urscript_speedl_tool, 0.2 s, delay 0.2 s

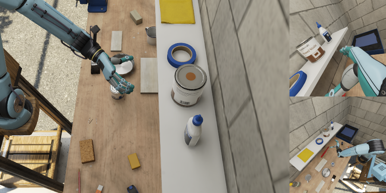R -40 824 571, 93 36 0, 3 -7 -100, 96, tips 15 -25 115, 21 119 117, 3 120 118, -12 119 113, -28 116 93. Camera 1263, 1 87 49, 100 -1 0

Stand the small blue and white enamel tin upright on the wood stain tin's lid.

speedl(in_tool([-0.195, -0.118, 0.041, 0.19, -0.47, -0.12]), a=5)
rq_move(0)
set_thumb([0.000, 0.000, 0.000])
set_index([0.000, 0.000, 0.000])
set_middle([0.000, 0.000, 0.000])
set_ring([0.000, 0.000, 0.000])
set_little([0.000, 0.000, 0.000])
